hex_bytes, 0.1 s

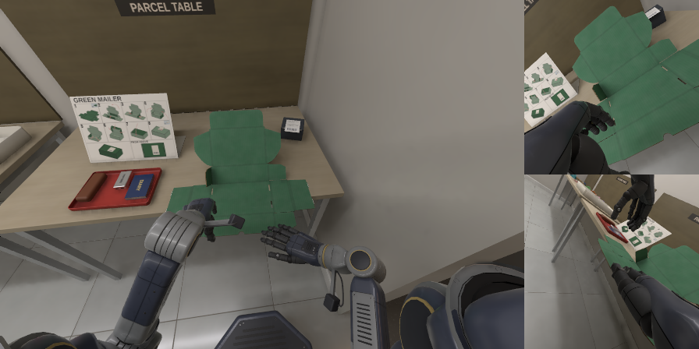R 80 610 213, -24 96 15, -82 -28 50, 30, tips 55 104 74, 27 144 97, 4 153 102, -18 144 97, -40 123 85. L -147 496 268, 1 100 8, 16 7 -98, 70, tips 15 -4 124, 21 -89 126, 4 -89 125, -12 -90 122, -28 -92 108. Base. Head -6 47. Camera 1449, 0 73 68, 100 0 0

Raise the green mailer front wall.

7F781280B808805801B198008008008008008008008008008008008008008008007F57E980C80080080045B80080080080080080080080080080080080080080080080B8067FF800800
